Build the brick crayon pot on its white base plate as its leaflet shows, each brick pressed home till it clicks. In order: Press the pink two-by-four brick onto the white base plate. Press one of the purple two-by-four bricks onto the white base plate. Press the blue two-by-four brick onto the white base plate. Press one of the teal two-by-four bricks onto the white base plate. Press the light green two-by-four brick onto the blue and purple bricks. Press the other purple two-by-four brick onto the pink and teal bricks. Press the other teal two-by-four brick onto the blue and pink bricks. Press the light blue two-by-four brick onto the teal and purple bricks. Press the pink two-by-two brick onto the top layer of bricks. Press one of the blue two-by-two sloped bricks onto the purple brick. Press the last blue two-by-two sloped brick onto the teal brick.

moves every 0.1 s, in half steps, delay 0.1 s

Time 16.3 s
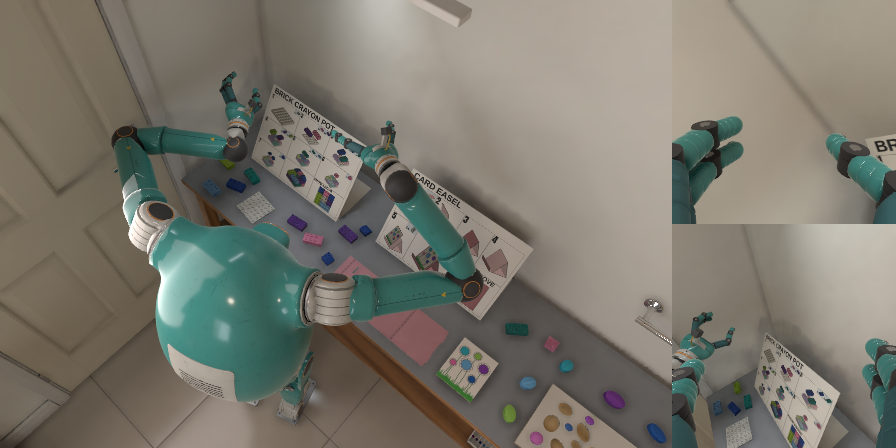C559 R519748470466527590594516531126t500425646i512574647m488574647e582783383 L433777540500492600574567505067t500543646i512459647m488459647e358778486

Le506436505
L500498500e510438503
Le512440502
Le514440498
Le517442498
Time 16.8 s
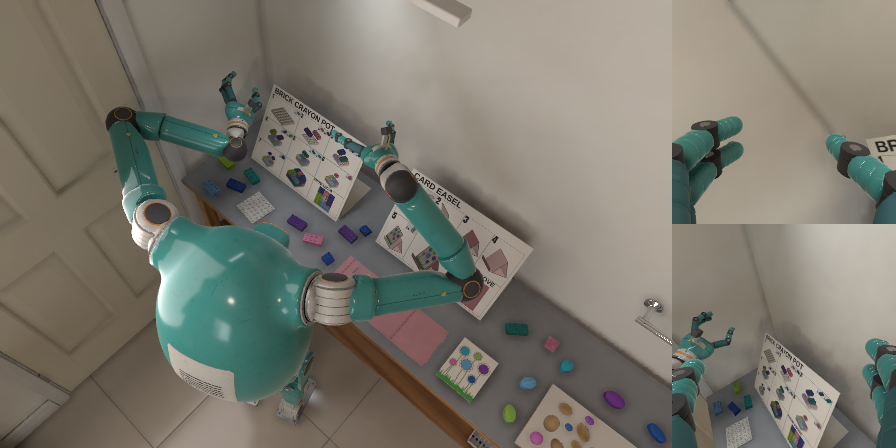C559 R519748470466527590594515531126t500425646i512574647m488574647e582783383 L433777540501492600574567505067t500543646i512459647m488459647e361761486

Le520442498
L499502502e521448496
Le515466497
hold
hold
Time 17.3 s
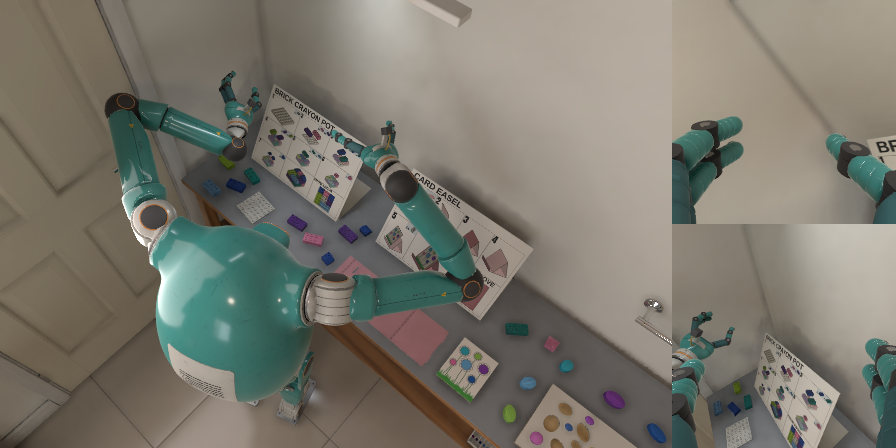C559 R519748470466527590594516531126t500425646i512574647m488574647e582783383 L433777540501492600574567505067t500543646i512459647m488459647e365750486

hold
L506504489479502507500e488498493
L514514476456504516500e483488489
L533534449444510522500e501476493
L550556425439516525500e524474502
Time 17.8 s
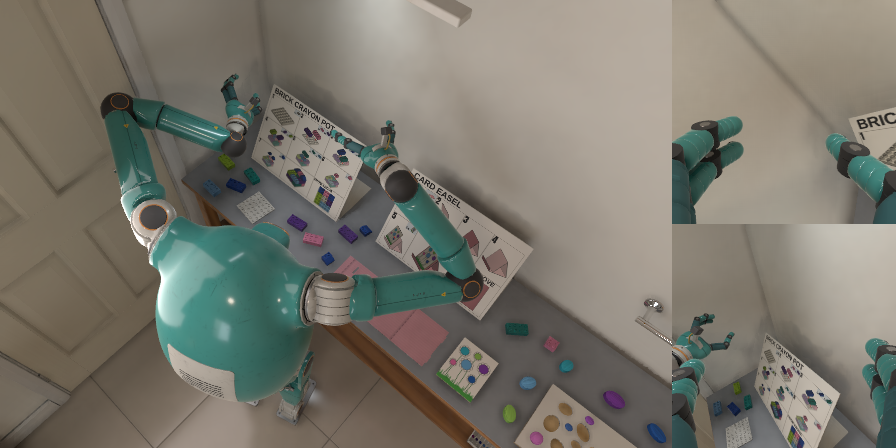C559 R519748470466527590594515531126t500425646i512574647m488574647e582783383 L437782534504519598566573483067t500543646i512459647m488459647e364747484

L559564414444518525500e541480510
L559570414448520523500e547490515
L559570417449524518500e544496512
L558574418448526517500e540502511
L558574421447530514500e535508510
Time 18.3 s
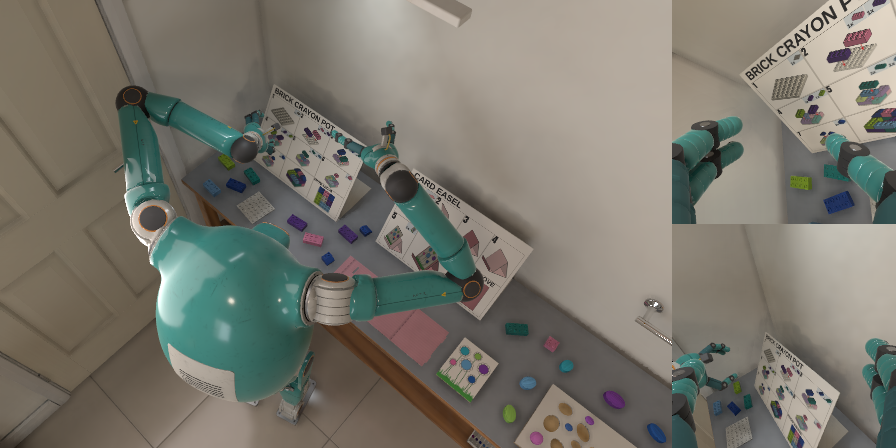C559 R519748470466527590594515531126t500425646i512574647m488574647e582783383 L454804508514569571539562432067t500543646i512459647m488459647e376745487

L560578422446534513500
L559578424449534513500
L559574424456534511500
L560576420463534511500
L560576420469532513500e576538515
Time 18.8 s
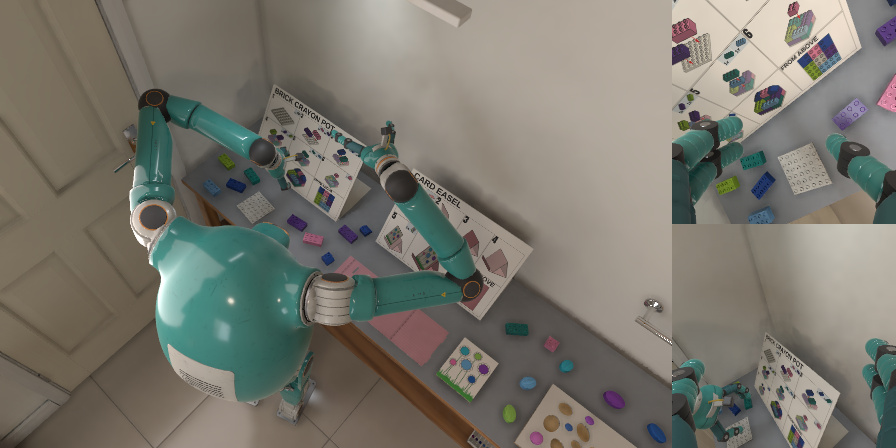C559 R519748470466527590594515530126t500425646i512574647m488574647e582783383 L471826484519593530505530405067t500543646i512459647m488459647e389753492

L560578420473530514500e588540509
L557580420476528517500
L552582426477528520500
L546586437477528522500
L531576458479524519500
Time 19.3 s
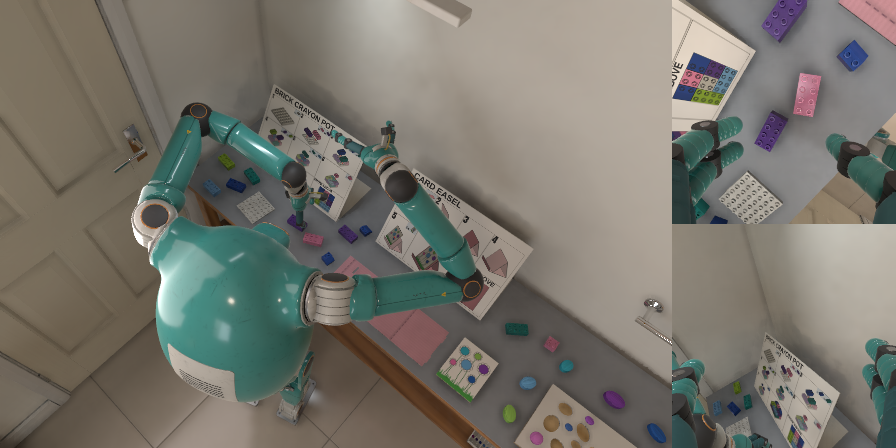C559 R519748470466527590594515530126t500425646i512574647m488574647e582783383 L484849464505600505475506403067t500543646i512459647m488459647e414768491

L514558483486516514500
L504532495
hold
L499500502498500499500
L499500502
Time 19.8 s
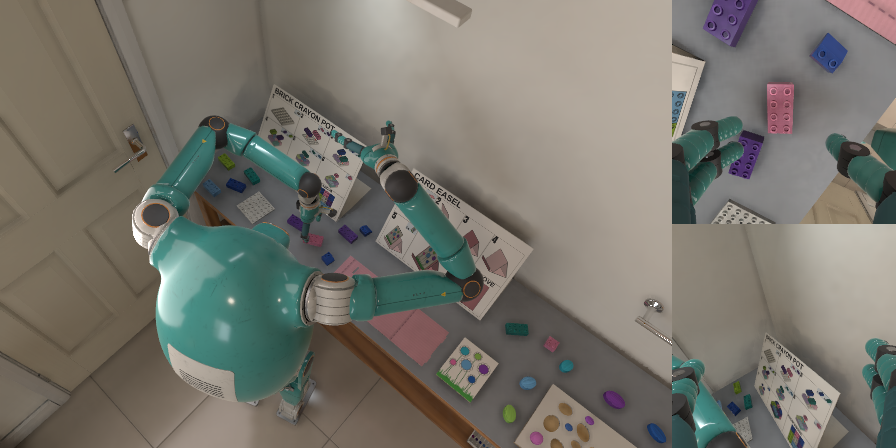C559 R519748470466527590594515531126t500425646i512574647m488574647e582783383 L485855462500600500471500404067t500543646i512459647m488459647e419774490

L500500500500500500500
L500504500t500496500i500504500m500504500
L503532503502498501500t500488500i500512500m500512500
L509562505500494500500t500488500e515534491
L507572503500494500500t500488500i500512500m500512500
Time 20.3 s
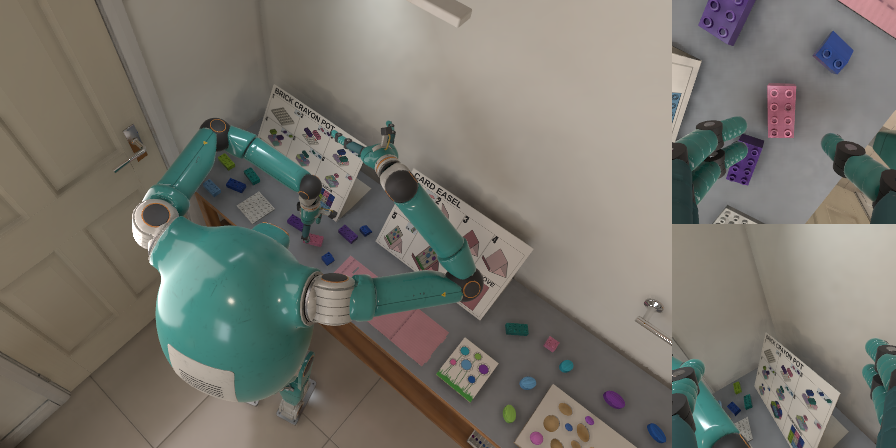C559 R519748470466527590594515531126t500425646i512574647m488574647e582783383 L486862463500600500473500404050t500534646i512467647m488467647e420778489

L505564504t500488500i500513500m500513500
L500544500t500498499i500502499m500502499
L500520500501498498500t500494499i500505499m500505499
Lt500498500i500501500m500501500
L500502500t500494499i500505499m500505499
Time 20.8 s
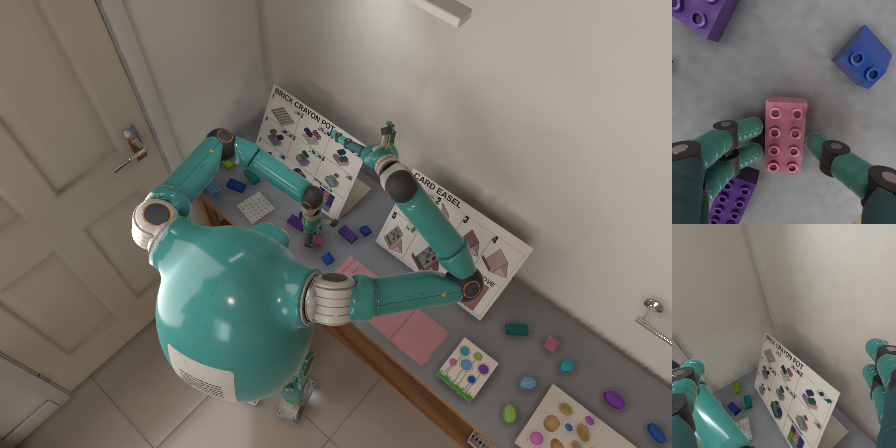C559 R519748470466527590594515531126t500425646i512574647m488574647e582783383 L487872463500600500475500403030t500524645i512477646m488477646e422784488

Lt500492498i500508499m500508499
Lt500489496i500509497m500510497
Li500508498m500508498
Lt500489497i500508498m500508498
hold
hold
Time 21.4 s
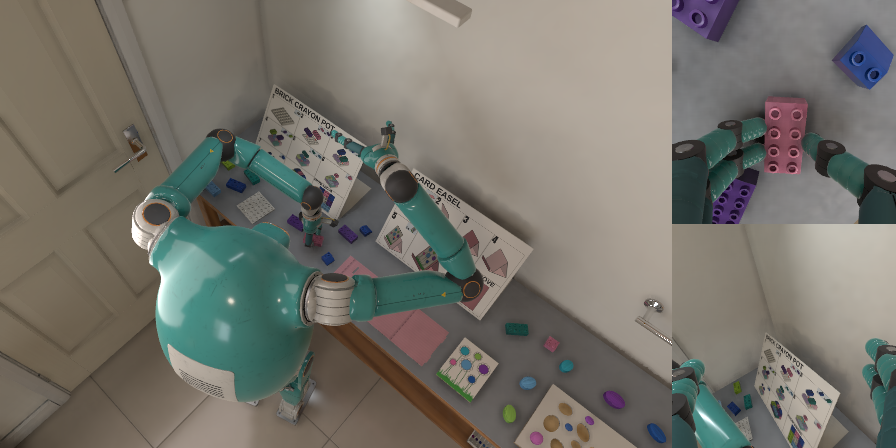C559 R519748470466527590594515531126t500425646i512574647m488574647e582783383 L487872463500600500475500403027t500522645i512478646m488478646e422784488

L493472505509506492500i500509498m500509498
L483444512517512483500
L457430535523518478500
L431432554527526476500e393432527
L415438568528536481500e377430516
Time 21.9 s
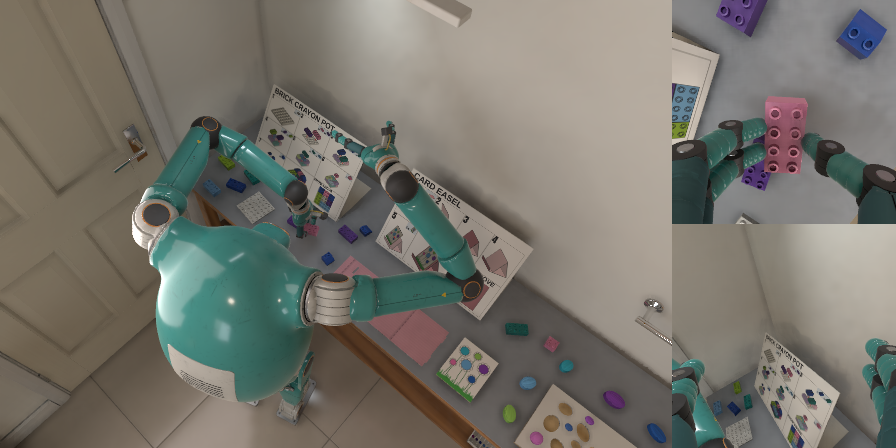C559 R520748470466527590594516531126t500425646i512574647m488574647e582783383 L478858471518597516463522410027t500522645i512479647m488478647e406772493

L410450571523544493500e372438503
L404470574511544509500e387442491
L400496576495540522500e409452486
L405514577485532529500
L416528569478524531500
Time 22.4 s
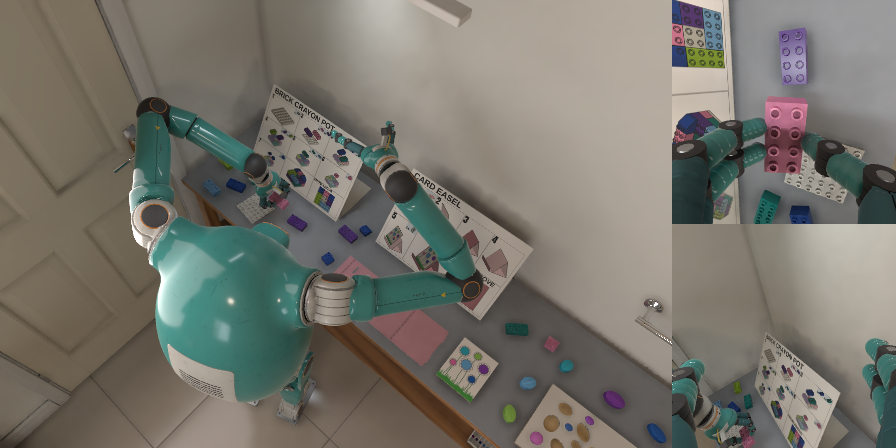C559 R519748470466527590594516531126t500425646i512574647m488574647e582783383 L452852492515598513431520431027t500522645i512479647m488478647e378758491

L445542546477516528500
L478546521484510520500
L495532506491504511500
hold
hold
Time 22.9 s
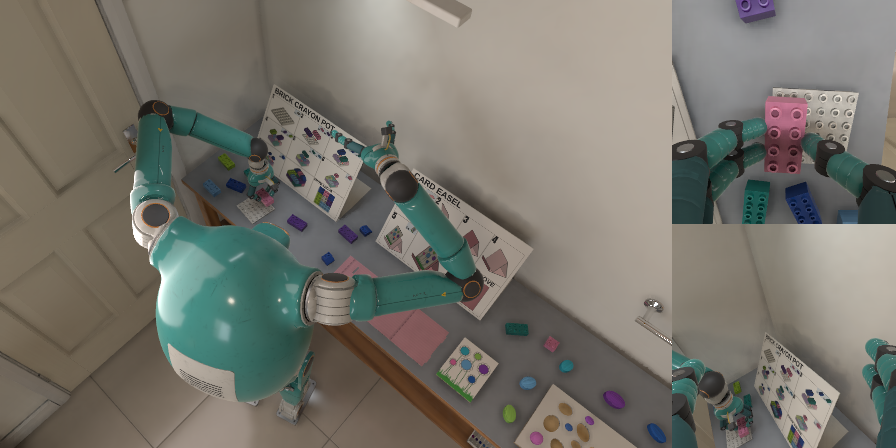C559 R519748470466527590594515531126t500425646i512574647m488574647e582783383 L444861498500600500424500435027t500522645i512479647m488478647e381763492

hold
L500522497503502500500
L499542494
L500540497
L500524500e510508503
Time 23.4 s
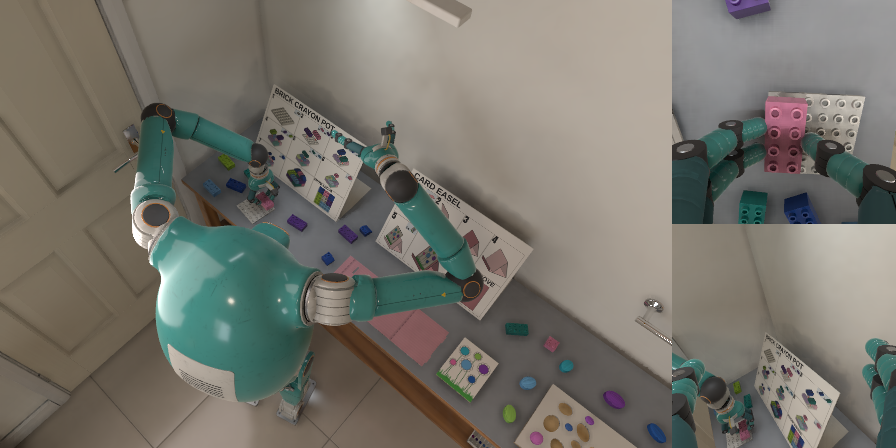C559 R519748470466527590594516531126t500425646i512574647m488574647e582783383 L444867498500600501423501436027t500522645i512479647m488478647e382767493

L500516500e507502501
L500510500
hold
hold
hold
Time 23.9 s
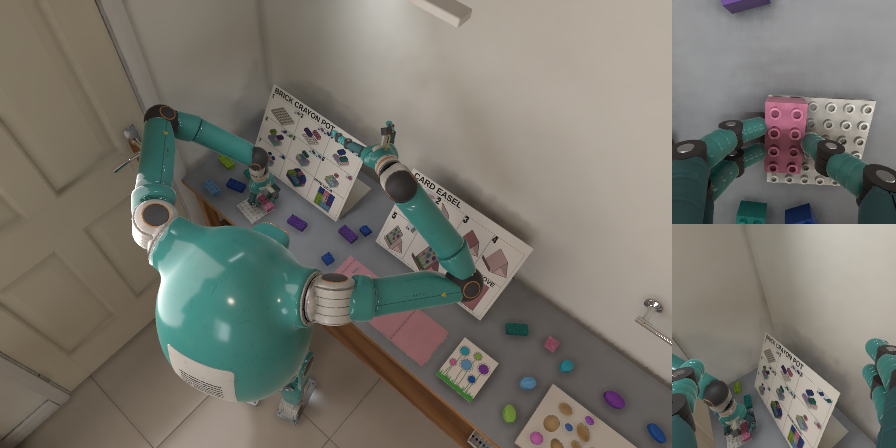C559 R519748470466527590594516531126t500425646i512574647m488574647e582783383 L444870498500600501423501436027t500522645i512479647m488479647e383767493

L498506499t500486495i500511496m500511496
L498510499503500500500t500477490i500518493m500518493
L498516499t500472487i500522491m500522491
L497520497501500498500m500522491
L497522497t500472486i500522491m500523491
L497526497
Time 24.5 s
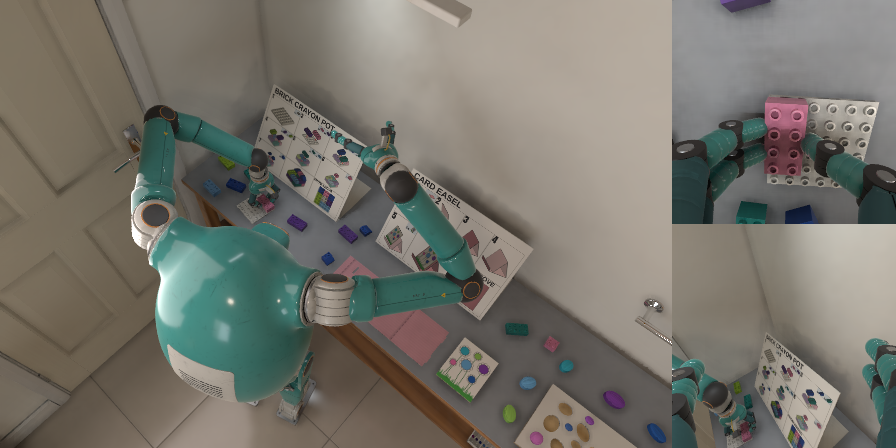C559 R519748469466527590594515531126t500425646i512574647m488574647e582783383 L444870498502600503423503436025t500521644i512479646m488479646e383768493

L497528497500500500500
L497524497
L497526497
hold
hold
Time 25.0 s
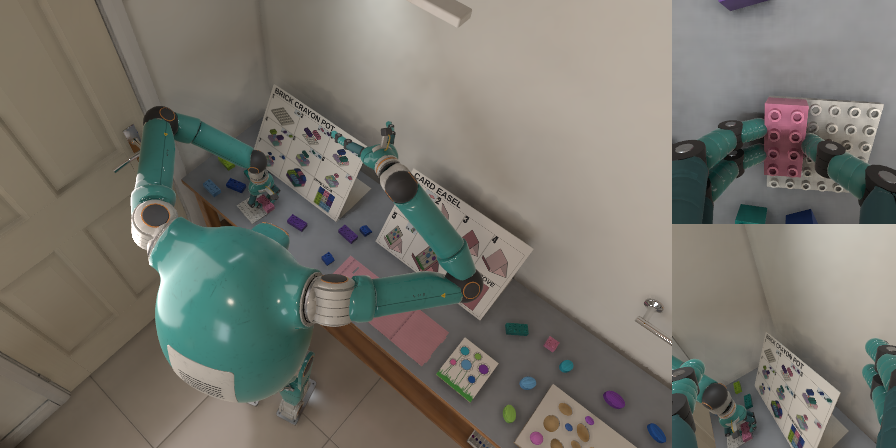C559 R519748469466527590594516531126t500425646i512574647m488574647e582783383 L444872498502600504423504436025t500522643i512480645m488480645e383769493

hold
L497516497t500478492i500517495m500517495
L497510497t500492498i500506499m500506499
L498506499t500501500i500499500m500499500
L498504499t500502500i500498500m500498500
L498502499t500503500i500498500m500498500
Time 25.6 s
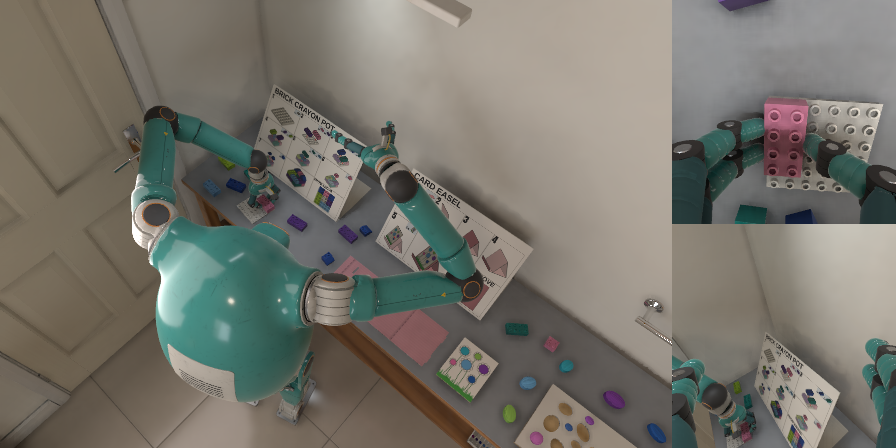C559 R520748470466527590594516531126t500425646i512574647m488574647e582783383 L444872498502600503423504436029t500523644i512477645m488477646e383769493

L501494498501500498500t500504500i500497500m500497500
L507466495505496494500t500515501i500486500m500485500
L518434487509492489500t500517502i500483501m500482501
L552422467513484484500
L585428445512478482500e542466503
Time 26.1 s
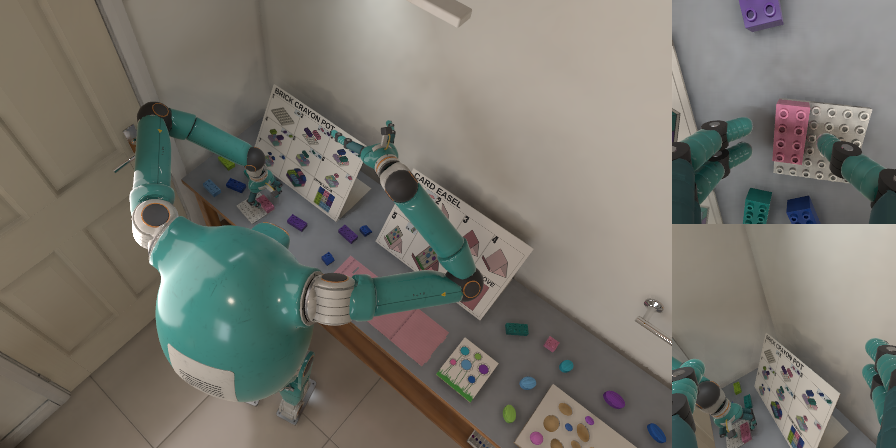C559 R519748470466527590594515531126t500425646i512574647m488574647e582783383 L450859494510599510428514432061t500540646i512462646m488461647e380762492

L607456434501474493500i500496500e592484507
L610490437487474507500i500498500e621510505
L580522454479480517500
L540542476479490519500
L515532491488496511500
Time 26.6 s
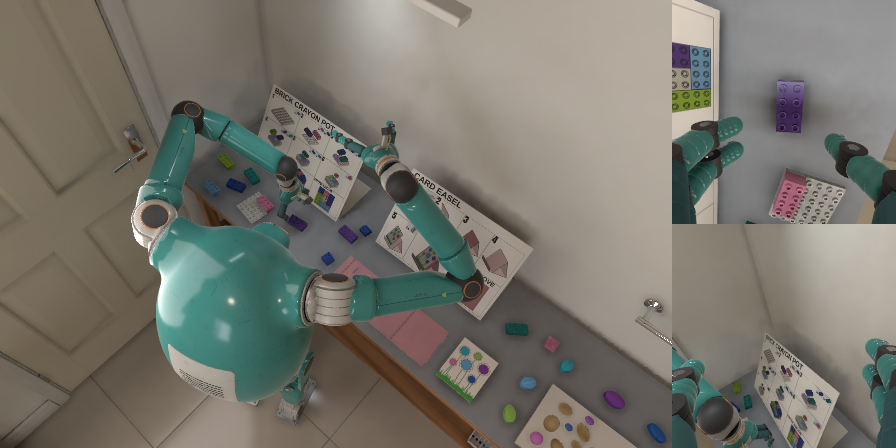C559 R520748470466527590594515530126t500425646i512574647m488574647e582783383 L472858480501600502442502418066t500542646i512459646m488459647e406765493

hold
hold
hold
hold
hold
L498502499
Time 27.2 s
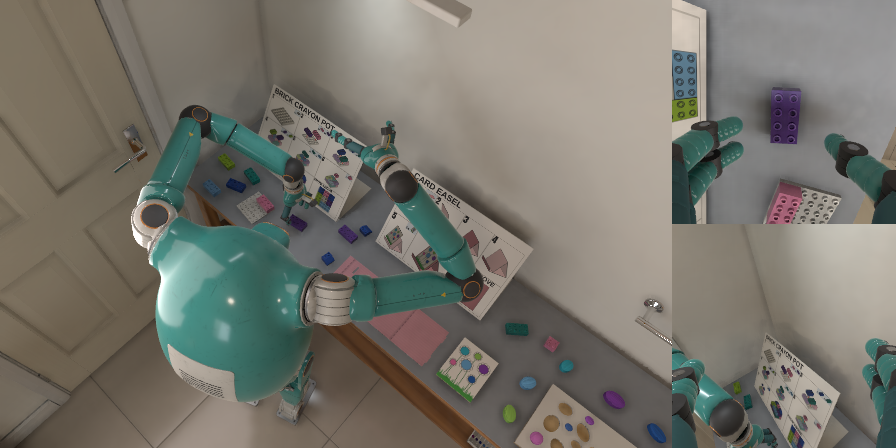C559 R519748470466527590594515531126t500425646i512574647m488574647e582783383 L472860480500600501443501418066t500542646i512459646m488459647e407767492

hold
L500502500
hold
L500502500
hold
L500514500t500492500i500508500m500508500
L500536500497500500500t500488500i500512500m500512500
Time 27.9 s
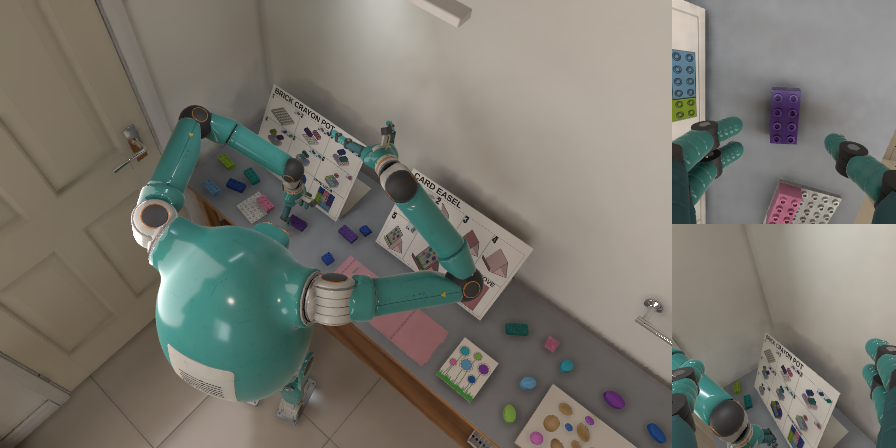C559 R519748470466527590594515531126t500425646i512574647m488574647e582783383 L472861480500600501443501418064t500541646i512460647m488460647e407768492

L500550497t500488500i500512500m500512500
L500550500t500488500i500512500m500513500
L500538500t500489500i500512500m500512500
L500522500t500495499i500503500m500504499
L500510500t500497500i500502500m500503500
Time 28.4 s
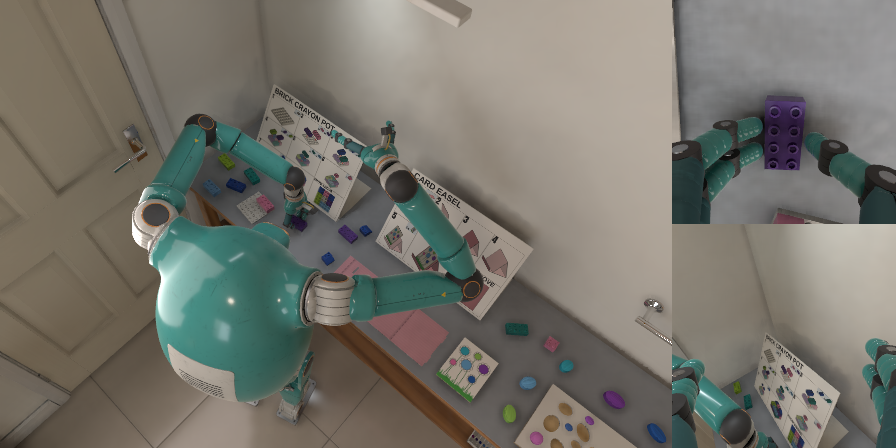C559 R519748470466527590594515531126t500425646i512574647m488574647e582783383 L472872479500600500443500418030t500524646i512477647m488477647e409775492

Lt500497499i500502499m500503499
Lt500492498i500506499m500507499
Lt500488496i500509497m500510497
Lt500487496i500509498m500510497
hold
hold
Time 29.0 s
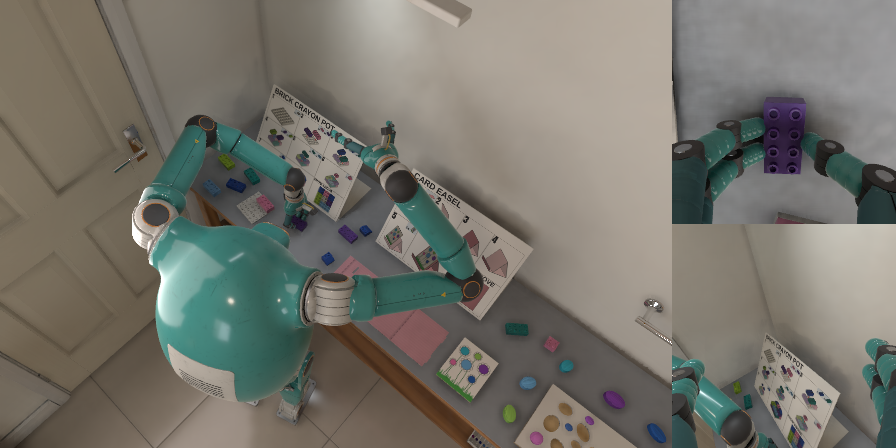C559 R519748470466527590594515531126t500425646i512574647m488574647e582783383 L472872479500600500443500418027t500522645i512478646m488478647e409776492

Lm500510497
Li500509497
hold
hold
L489468501510502490500e481464505
L472436503522506482500e450436508
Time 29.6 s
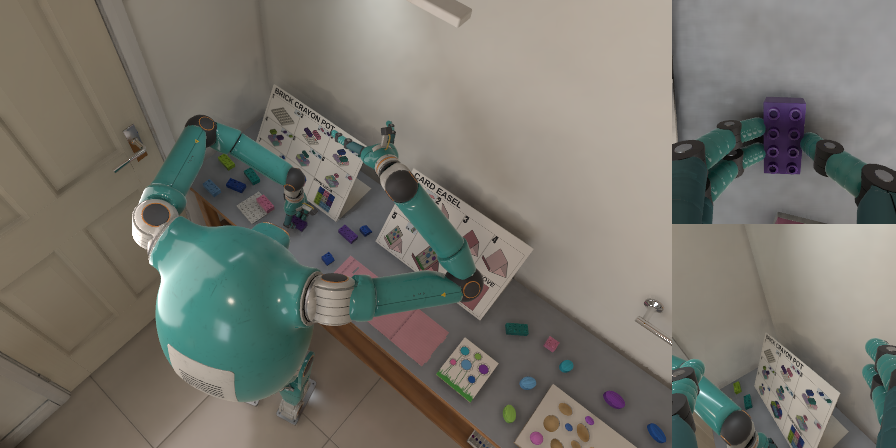C559 R520748470466527590594516531126t500425646i512574647m488574647e582783383 L472872479501600501443501418027t500522645i512478646m488478647e407773493

L436420510529512480500
L399426517528516481500
L379444523519518492500
L371468530506520505500e373450470
L375500541489520517500
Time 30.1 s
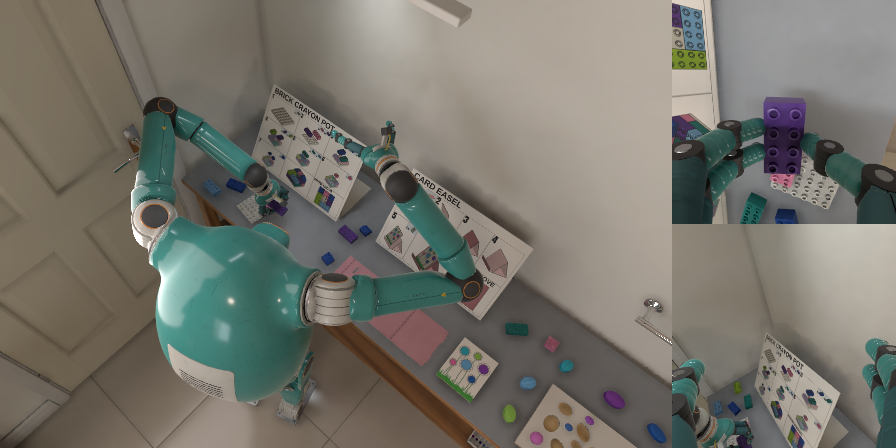C559 R519748470466527590594515531126t500425646i512574647m488574647e582783383 L445853486516597520432526431027t500522645i512478646m488478647e374756490

L386526547476518524500
L423546535471512523500
L464550520476508517500
L487534507487504510500
hold
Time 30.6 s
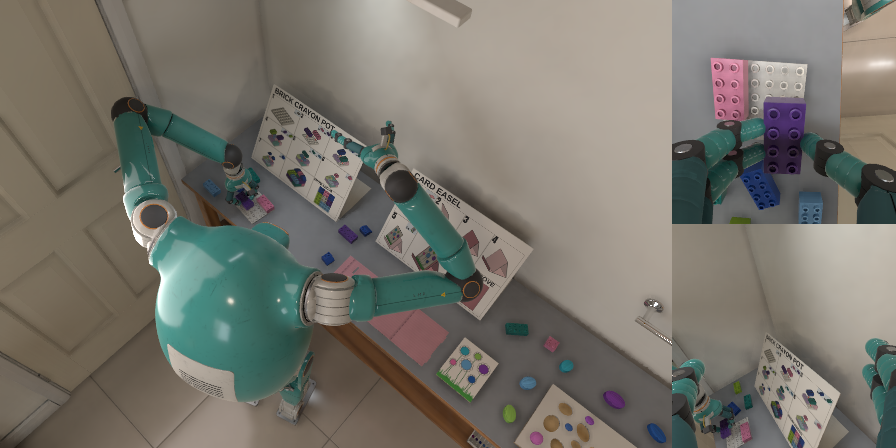C559 R519748470466527590594516530126t500425646i512574647m488574647e582783383 L427862493501600500423501436027t500522645i512478646m488478647e368757488

hold
hold
L500518500500502503500
L498534499499504502500
L498534499500504500500e512516507
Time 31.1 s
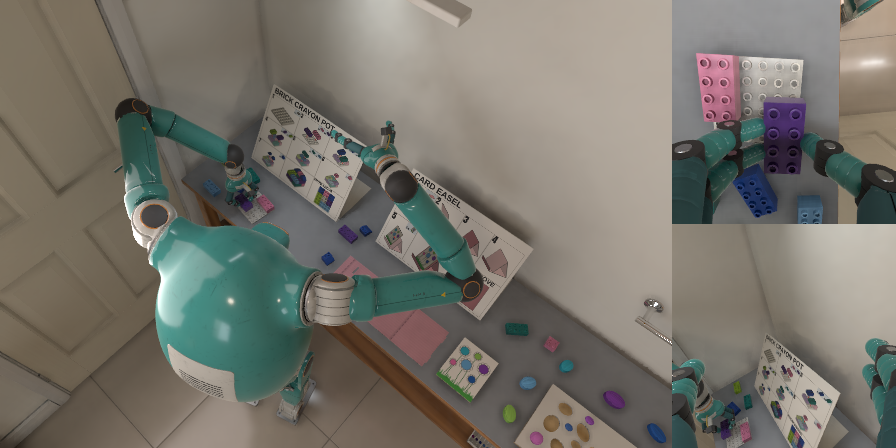C559 R519748470466527590594515531126t500425646i512574647m488574647e582783383 L427865493499600500422499437027t500522645i512478646m488478647e369760489

L498524499
L500514500
L500510500
hold
hold
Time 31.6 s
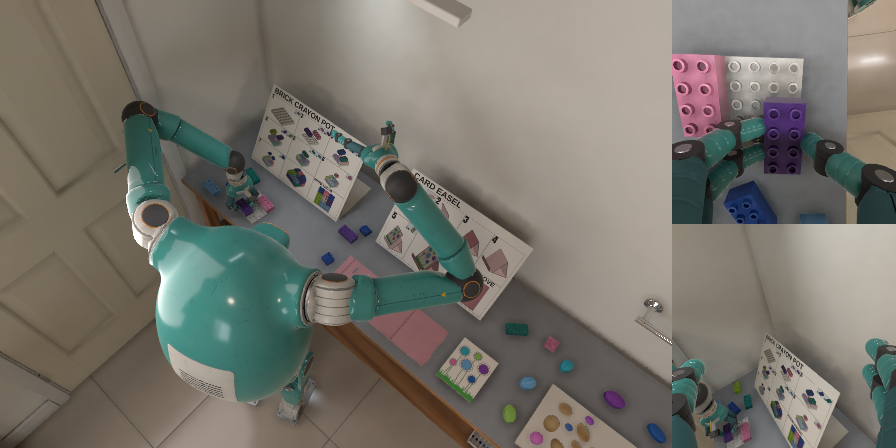C559 R519748470466527590594515531126t500425646i512574647m488574647e582783383 L426870493500600500422500438026t500522645i512478646m488478646e371761490

hold
L500500503
hold
hold
L502502501
hold
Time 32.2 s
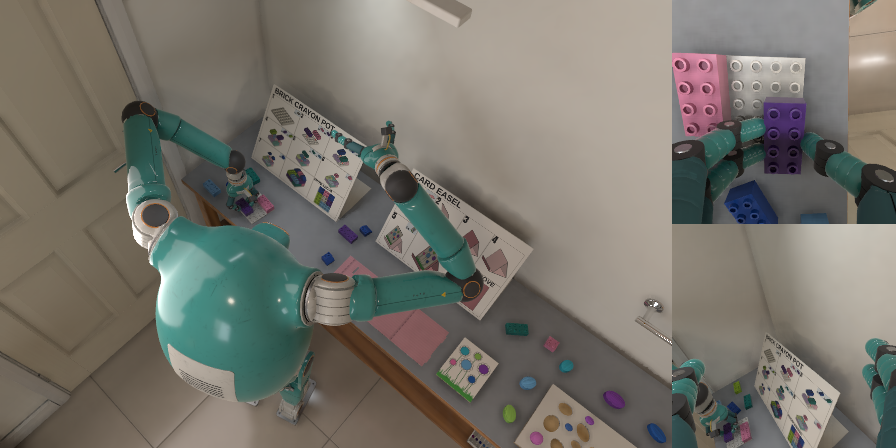C559 R519748470466527590594515531126t500425646i512574647m488574647e582783383 L427870493500600500422500438027t500522645i512478646m488478646e371761490

hold
L500506500t500485494i500511497m500512496
L500510500t500476489i500518494m500519493
L498514499501500498500t500471486i500522492m500523491
L500520497t500471486
L500522497501498498500i500522492m500523491
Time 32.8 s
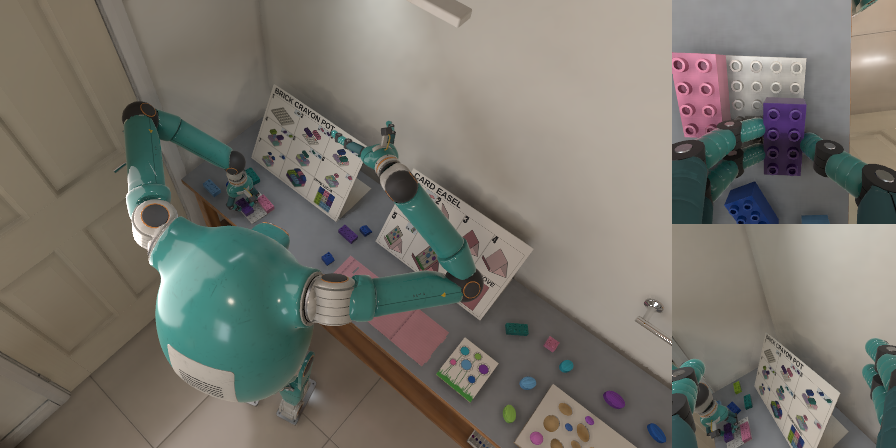C559 R519748469466527590594515531126t500425646i512574647m488574647e582783383 L426871493500600501422501438025t500521644i512478646m488479646e371762490

L498526499
L500524497500500497500
L500526497
hold
hold
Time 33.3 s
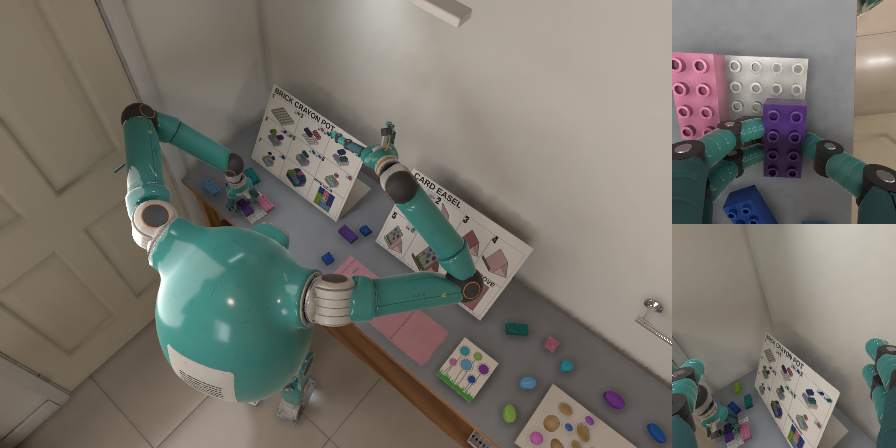C559 R519748469466527590594516531126t500425646i512574647m488574647e582783383 L427872493502600502422503437025t500521644i512479645m488479645e370763490

L497522497
hold
Lt500478491i500516495m500517495
L498516499t500492498i500506499m500506499
L498510499t500501500i500499500m500499500
L498508499t500502500i500498500m500498500
L498504499t500503500i500497500m500497500
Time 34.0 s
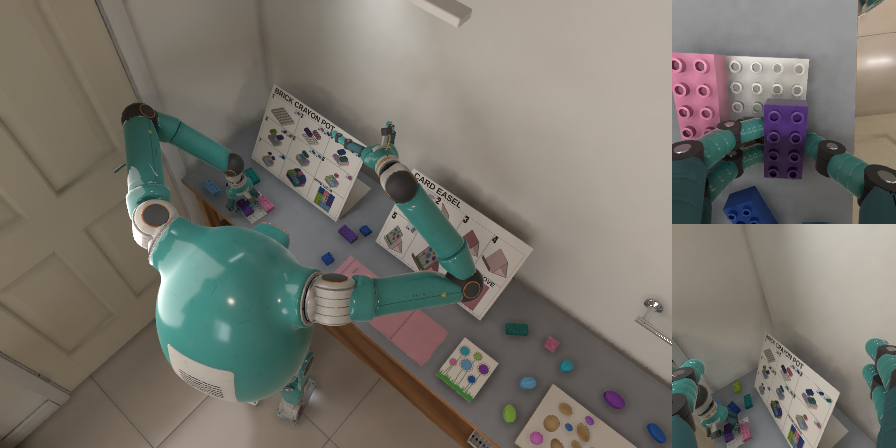C559 R520748470466527590594516531126t500425646i512574647m488574647e582783383 L427872494502600502422503437028t500524645i512478645m488479645e370763490

Lt500503500i500495501m500495501
L498496499500500500500t500513500i500485501m500485501
L496468502506498499500t500517500i500477501m500477501
L491436511514494496500t500514501i500483501m500482501e471454482
L471418533519476492500i500492501m500492501
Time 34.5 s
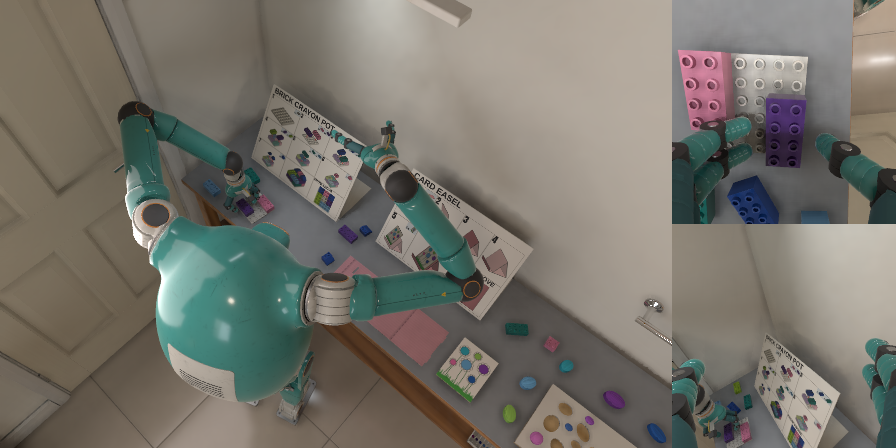C559 R519748470466527590594515531126t500425646i512574647m488574647e582783383 L425862496505599509425509435066t500541645i512458646m488458646e366758488

L450418562519456492500
L446452593501448498500t500501500i500501500
L452494608483448502500m500501500
L470528581476464504500
L488542544479484504500
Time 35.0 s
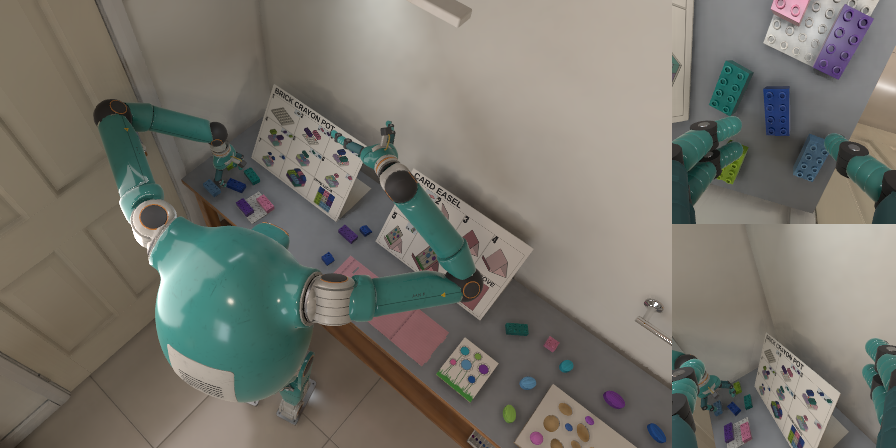C559 R519748470466527590594515531126t500425646i512574647m488574647e582783383 L414856517501600505456505410067t500542646i512458647m488458647e359755484

L497530516489496501500
hold
hold
hold
L498526499t500496500i500504500m500504500
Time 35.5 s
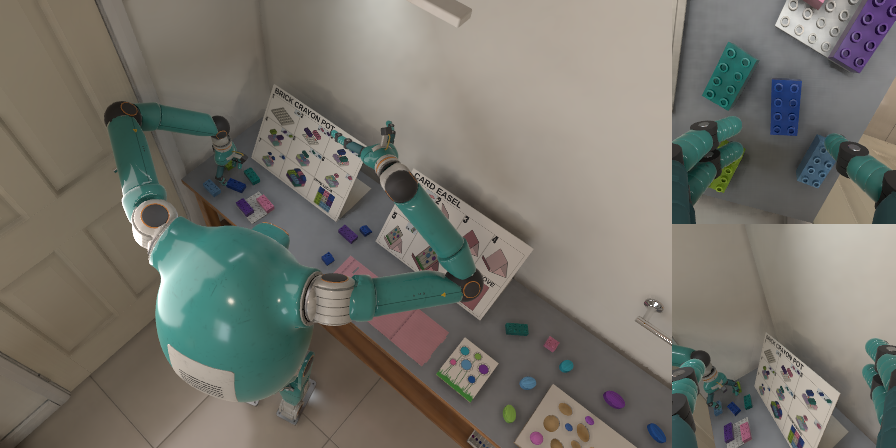C559 R519748470466527590594515531126t500425646i512574647m488574647e582783383 L414859519500600500458500409067t500542646i512458647m488458647e362758486

L500548497t500488500i500512500m500512500e518520512
L500554497500500503500t500488500i500512500m500512500
L500546500t500488500i500512500m500512500
L500532500t500488500i500512500m500512500
L500516500t500498500i500501500m500502500
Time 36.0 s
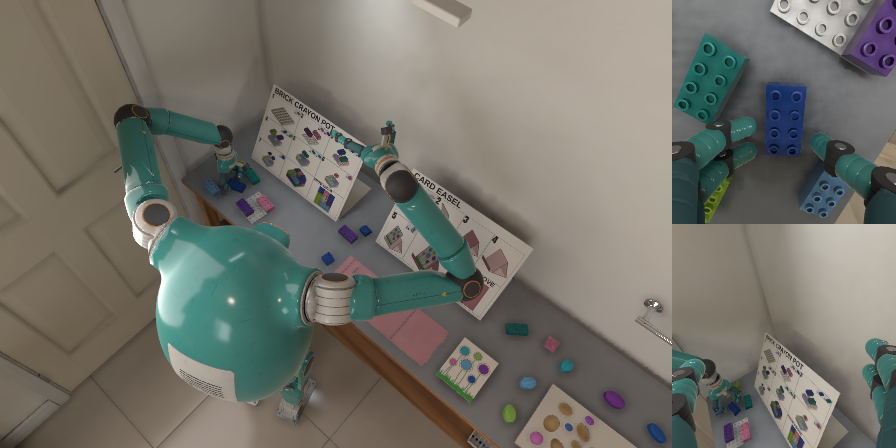C559 R519748470466527590594515531126t500425646i512574647m488574647e582783383 L414871519499600500458500409037t500527646i512473647m488473647e366764489

L500506500t500494498i500505499m500505499
Lt500496500i500505500m500505500
Lt500494499i500505499m500505499
Lt500492498i500506499m500506499
Lt500488496i500508498m500508497
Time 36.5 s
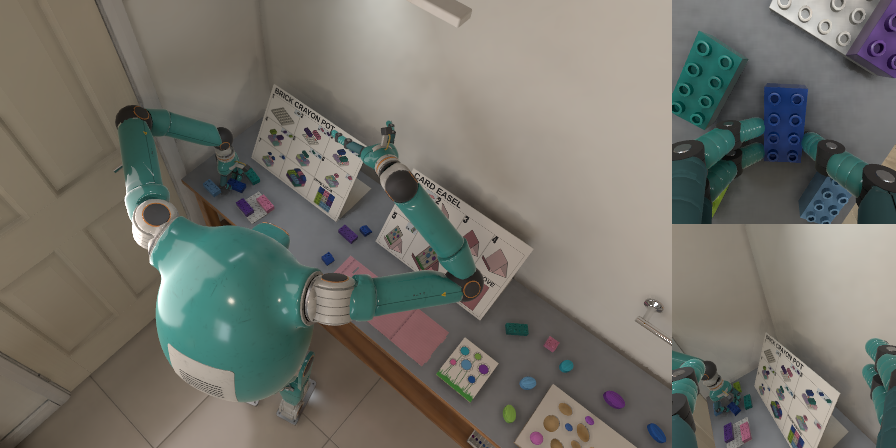C559 R519748470466527590594515531126t500425646i512574647m488574647e582783383 L414872519499600500458500409028t500523645i512477646m488477647e366764489

Lt500489496
Lt500489496i500509497m500510497
hold
hold
L501476498504490498500
L505452494507476495500
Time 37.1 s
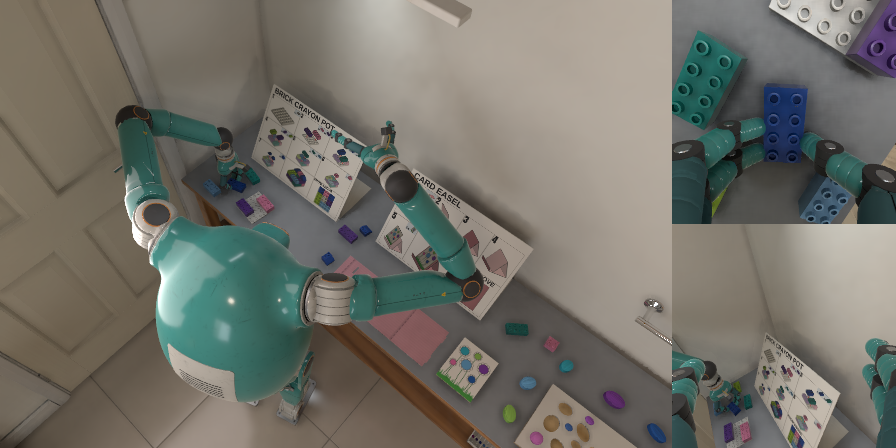C559 R519748470466527590594516531126t500425646i512574647m488574647e582783383 L414870519500600501461501408027t500521645i512478646m488478646e365763488

L518436481510454490500
L531434468513432487500
L544442458507418488500e494460488
L552460452496414489500e516472500
L557492451488414496500e543492517
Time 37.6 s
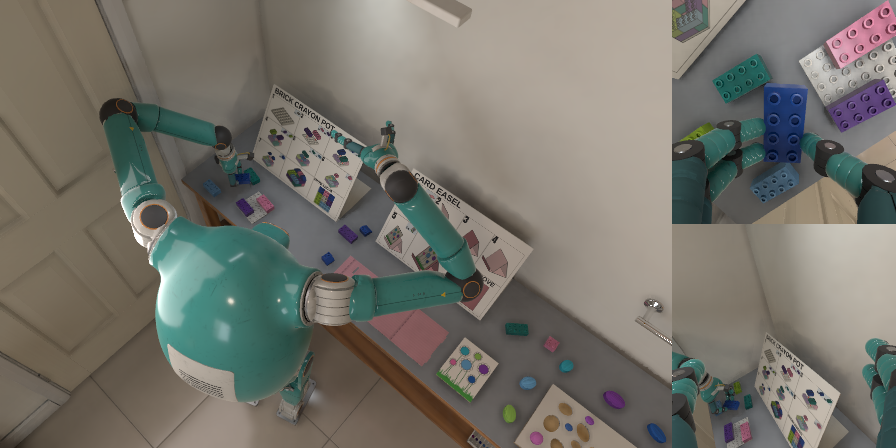C559 R519748470466527590594515531126t500425646i512574647m488574647e582783383 L424854508506599509531507405027t500521645i512478646m488478646e362752485

L558526454483420502500
L541540471483444505500
L518540487489470504500
L504528495495486503500
hold
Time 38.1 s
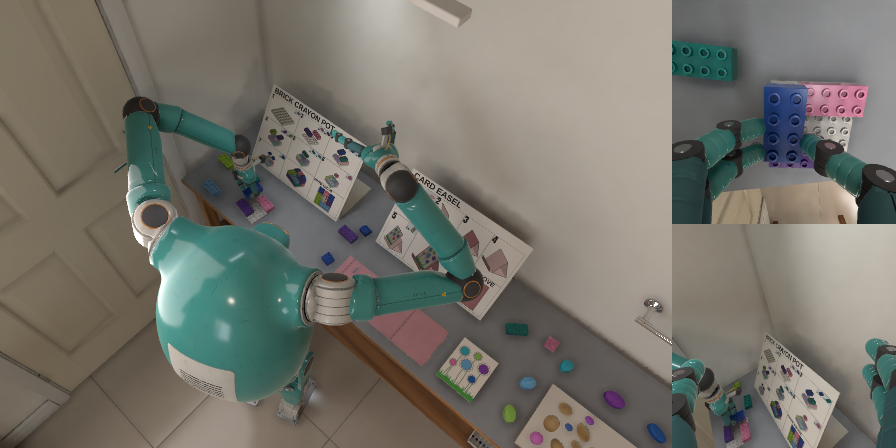C559 R519748470466527590594515531126t500425646i512574647m488574647e582783383 L431863502500600500563500423027t500521645i512478646m488478646e373758490

hold
hold
L497508500
L496518502498500499500
L499522502
L500520500
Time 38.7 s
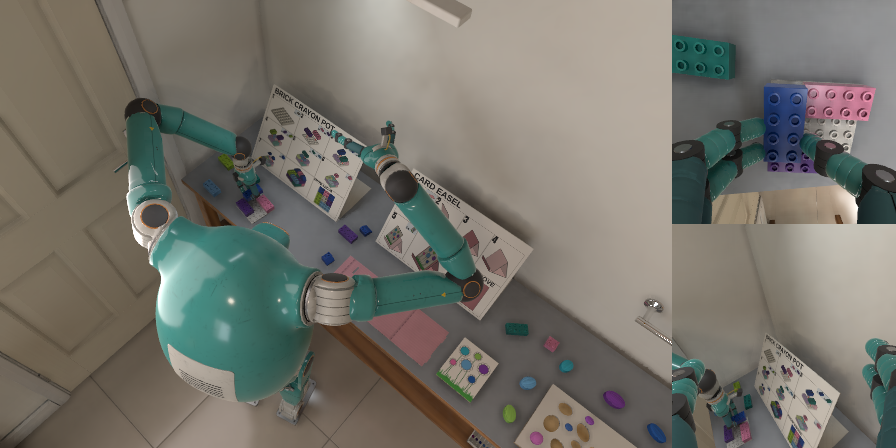C559 R519748470466527590594515531126t500425646i512574647m488574647e582783383 L431866502500600499563499423027t500521645i512478646m488478646e374760491

L500520497
L501518496
L500512497
L498508499
L500506500
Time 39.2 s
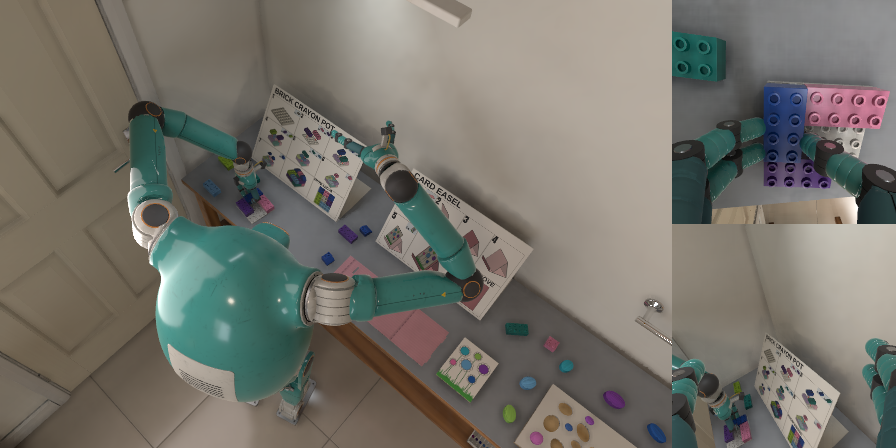C559 R519748470466527590594515531126t500425646i512574647m488574647e582783383 L431870502500600499563499423027t500521645i512478646m488478646e375763491

hold
hold
L500506500499500502500t500486495i500511497m500511497
L500510500499500504500t500477490i500518494m500519494
L502516501498500506500t500472486i500522492m500523491
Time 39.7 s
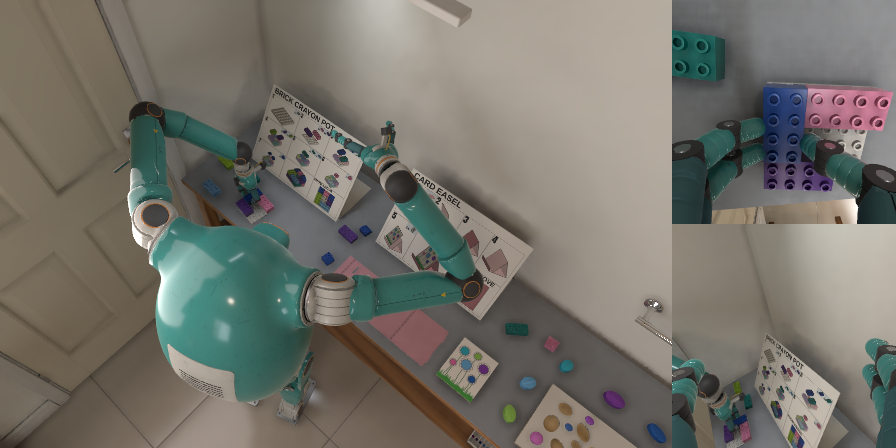C559 R519748470466527590594515531126t500425646i512574647m488574647e582783383 L431870502499600499563500423026t500521644i512478646m488478646e376763491

L503522503495500509500t500472486
L503526503494500511500i500523492
L506528505493502512500t500473487e538518510
L506528505492500509500e535518508
L505526504494500508500
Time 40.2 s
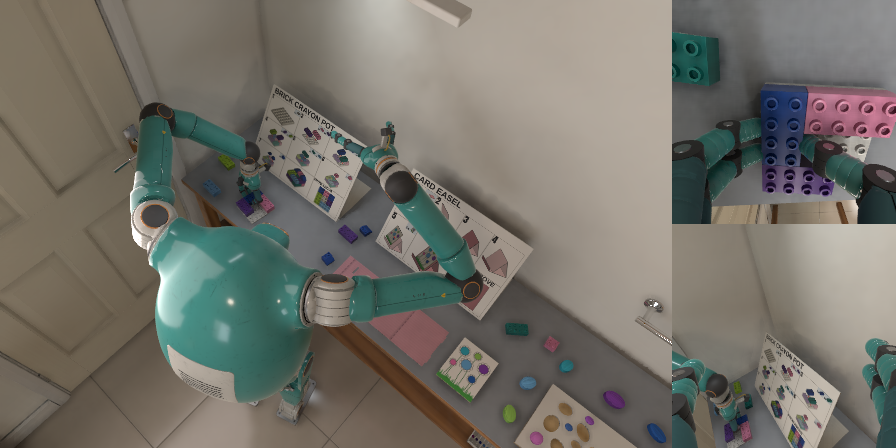C559 R519748469466527590594516531126t500425646i512574647m488574647e582783383 L432872502490599494563502423025t500519643i512477646m488477646e383765493

hold
hold
hold
hold
R510526500486504502500t500504500i500496500m500496500 L499518502499500502500t500480492i500518494m500519494
R523554493472510500500t500512500i500488500m500488500 L497512500t500493498i500506499m500507499
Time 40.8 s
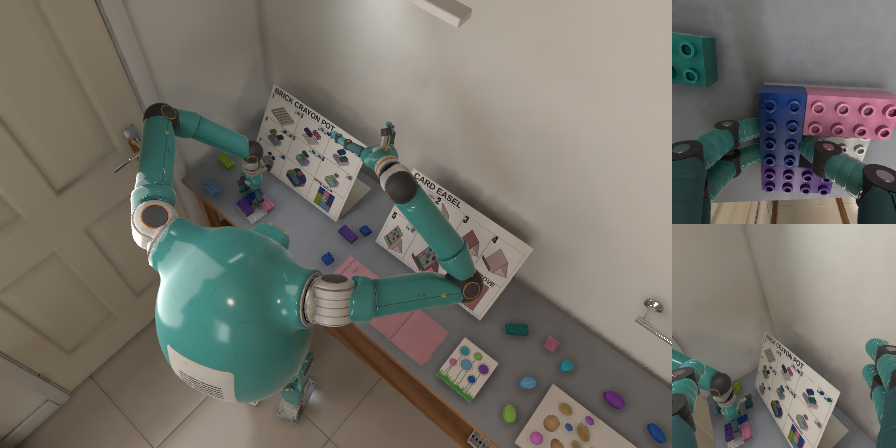C559 R520749469466528590594516530126t500425646i512574647m488574647e582783382 L432872502488599493563502423025t500519643i512477646m488477646e384765493

R543574481465514502500 L497508500t500501500i500499500m500499500
R562586468463516504500t500510499i500490499m500490499 L498504499t500502500i500498500m500498500
R574588459466518504500t500507499i500490499m500490499 L498504499t500503500i500497500m500497500
R579586456469518503500t500506500i500489500m500489500 L498496499501502498500t500504500i500496500m500496500
R580584454471518505500t500506500i500488500m500488500e494538431 L496466499507506495500t500516502i500488500m500488500
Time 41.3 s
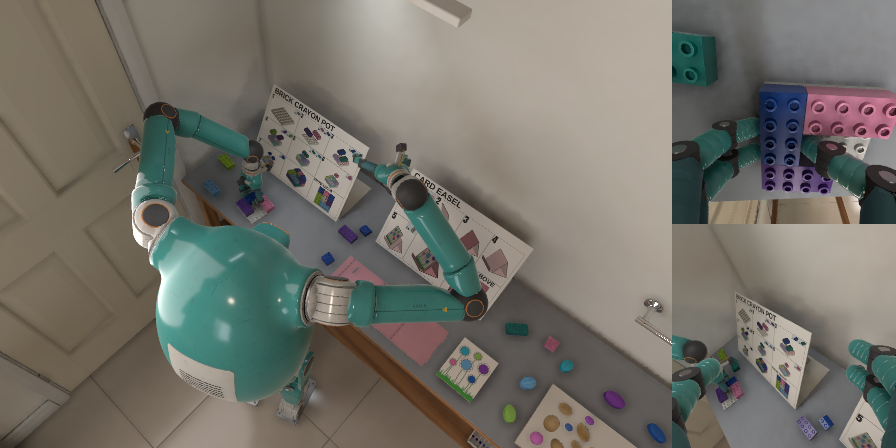C559 R538774459479557580596527507096t500441645i512555646m488555646e583787364 L432871502488599493563502422032t500522643i512473646m488473646e383765493

R583582451471522507500t500506500i500487500m500487500e489540437 L492432507518514491500t500520502i500486500m500485500
R583580448469524506500t500507500i500495500m500495500 L471412530537534483500
R582578446469528506500t500508500i500495500m500495500 L448404555550556479500
R582576443468534505500t500509500i500497500m500497500 L434412573542568490500e393446442
R582576440465538505500t500502500i500499500m500499500 L428424586528570507500e423458449
